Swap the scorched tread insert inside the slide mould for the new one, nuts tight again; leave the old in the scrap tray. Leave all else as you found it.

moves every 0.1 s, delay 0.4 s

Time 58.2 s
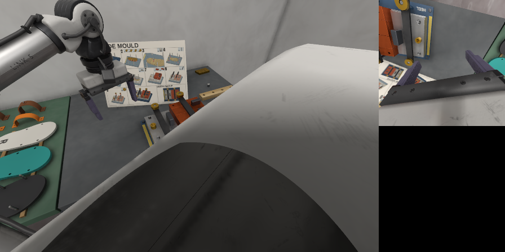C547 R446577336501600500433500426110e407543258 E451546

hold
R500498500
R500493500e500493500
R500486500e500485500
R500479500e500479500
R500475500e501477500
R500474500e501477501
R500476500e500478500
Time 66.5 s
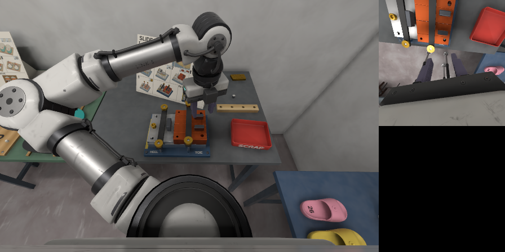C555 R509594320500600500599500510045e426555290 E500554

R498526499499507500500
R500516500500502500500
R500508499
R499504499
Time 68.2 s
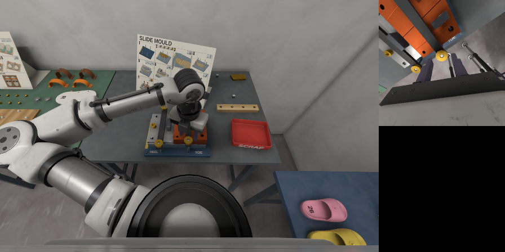C555 R501621316500600500591500459045e418569279 E500554

hold
R501500500
R500500500500501500460
R500500500500501500460
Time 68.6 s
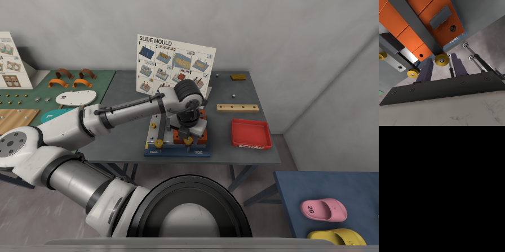C555 R500626315500600500591500459045e417572278 E500554

R500500500500500500460
hold
R500500500500500500465
hold
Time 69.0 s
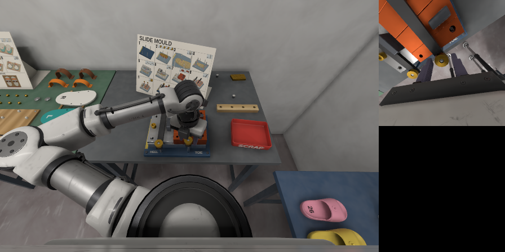C555 R500626315500600500591500459045e417572279 E500554

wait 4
R500500500500476500500
R500500500500452500500e500493500
R500500500500441500500
R500500500500440500500e499492499
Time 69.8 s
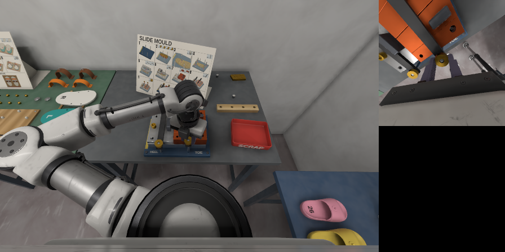C555 R500626315500600500591500459031e417572279 E500554

R500500500501440500500
R500500500501440500500e500491499
R501500500501440499500
R501500500501440499500e500490498
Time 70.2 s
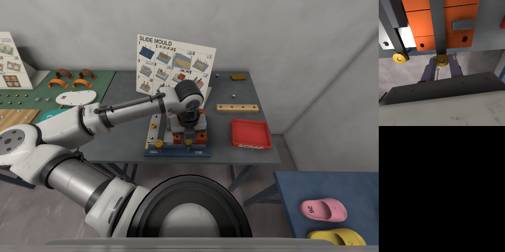C555 R500626315500600500595500533031e418570279 E500554

R501500500501440499500
R501500500501440499500e501491498
R501500500501440500500
R501499500501440500500e501490499
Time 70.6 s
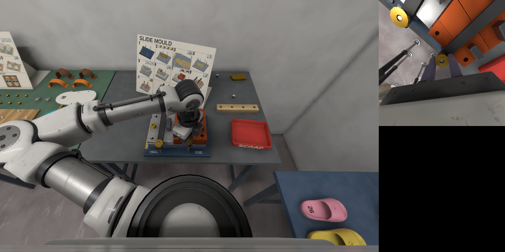C555 R500626315500600499537501593031e418566279 E500554

R500499500502440500500
R500499500502440500500e502488498
R500499500501440500500
R501499500501440500500e502487499
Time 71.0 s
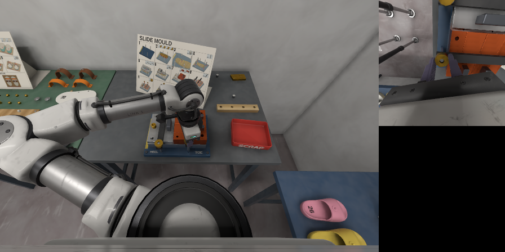C555 R500626315500600499453501588031e418562278 E500554

R501499501501440500500
R500499501501440500500e503486499
R500499501501440500500
R500499500501440500500e503485498
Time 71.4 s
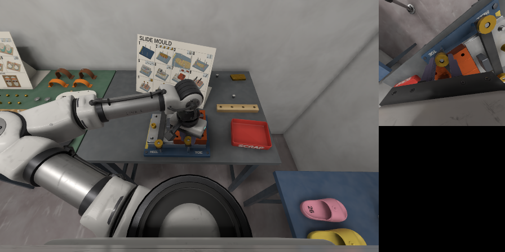C555 R500626315500600499403500522031e418558277 E500554

R500499500501440500500
R500499500501440500500e505485499
R500499500501440500500
R500499500501444500512e504485498
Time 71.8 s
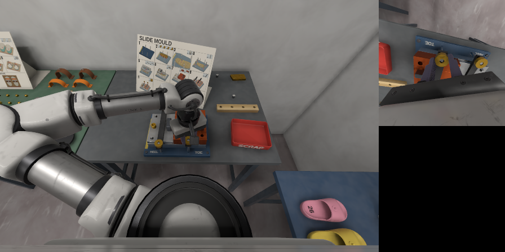C555 R500626315500600499420500441031e419553277 E500554

R500499500501464500500
R500499500501486500500
hold
R500499500501500500500
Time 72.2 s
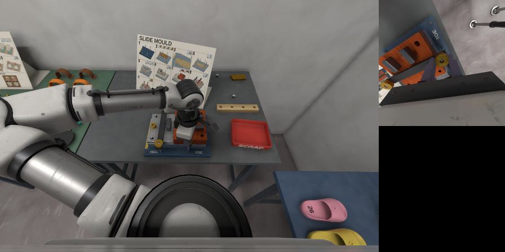C555 R500626315500600499491499400031e421547276 E500554

hold
hold
hold
hold
hold
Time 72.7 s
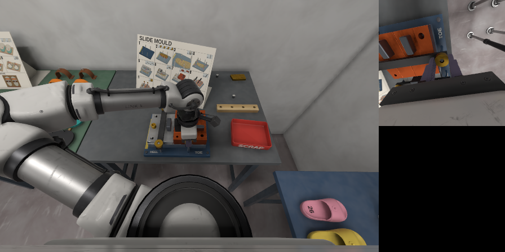C555 R500626315500600499504499400031e421546276 E500554

R500500500500504500500
R500500500500523500500
R500500500500545500500
R500500500500556501500e497512502
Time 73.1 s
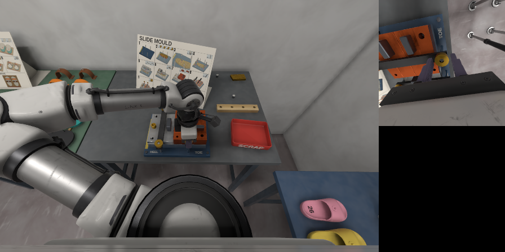C555 R500626315500600500503500400043e421546276 E500554

R500500500500558501500
R500500500499559501500e497511502
R500501500499559500500
R500501501499559500500e498511502
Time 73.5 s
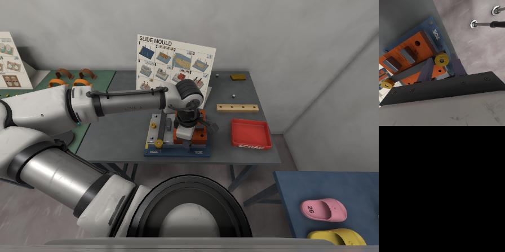C555 R500626315500600500453500412043e420550276 E500554

R500500501500559501500
R500500500500559501500
R500500499500559500500e498512500
R500500500500559500500
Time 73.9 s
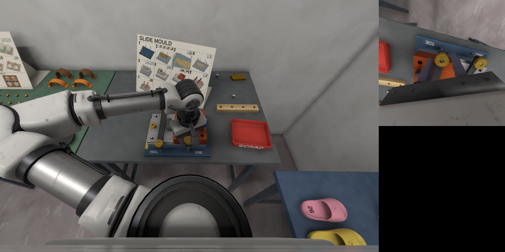C555 R500626315500600500403500477043e419555277 E500554

R500500500500559501500
R501500500500559501500e499509502
R500500500499559501500
R500500500499558500500e500506501
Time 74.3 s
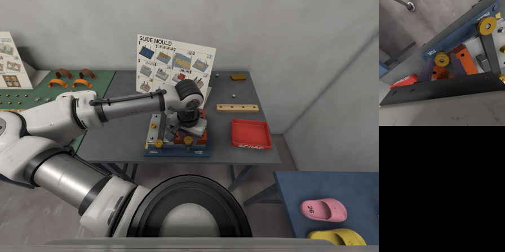C555 R500626315500600500418500558043e418560277 E500554

R500500500500558500500
R499500500500559500500
R500500500500559501500e500509502
R500500500500559501500
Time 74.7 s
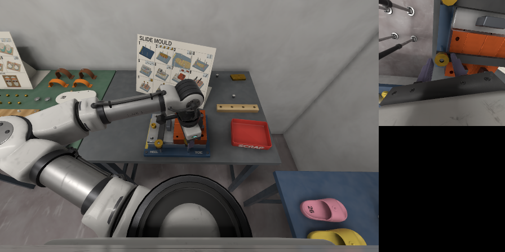C555 R501626315500600500489500599043e418564278 E500554

R500500500500559500500e500507500
R500501500499559500500
R500501500500559500500e500507500
R500500500500559500500
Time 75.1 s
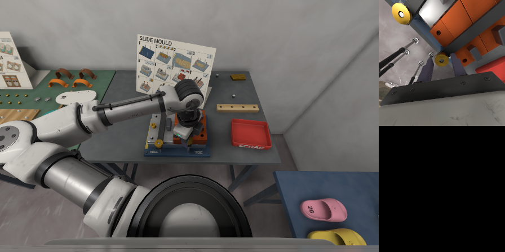C555 R500626315500600500567500574043e418568279 E500554

R500500500500558501500
R500500500500558501500e501506502
R500500500500555500460
R500500500499536500460
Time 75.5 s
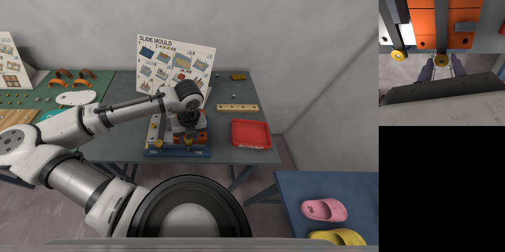C555 R500626315500600500600500498043e417571278 E500554

R500500500500514500460
R500500500500502500461
R500500500
hold
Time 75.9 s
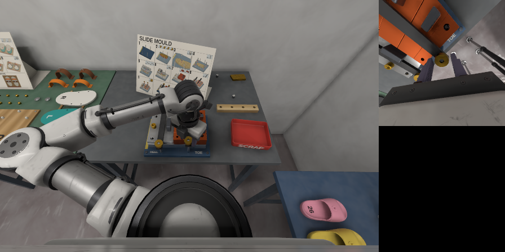C555 R500626315500600500574500433039e417574279 E500554

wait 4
R500500500500477500500e499494499
R500500500500453500500
R500500500500442500500
R500500500501441500500e499494499
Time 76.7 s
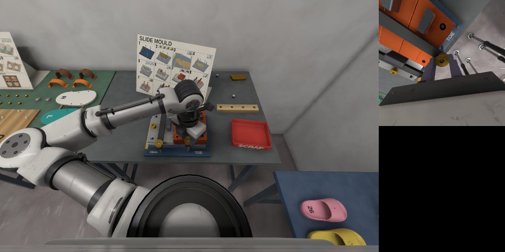C555 R500626315500600500573500432031e417574279 E500554

R500500500501441500500e500489499
R500500500501441500500
R500500500501441499500
R501500500501441499500e500492498
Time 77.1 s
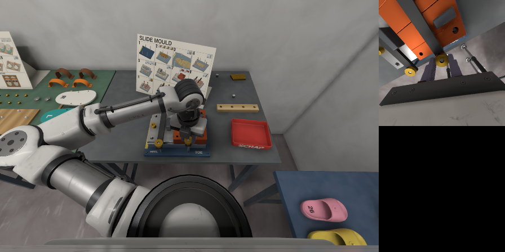C555 R500626315500600500599500488031e418571279 E500554

R501500500501441500500
R501500500501441499500
R501499500501441499500e501491498
R501499500501441500500
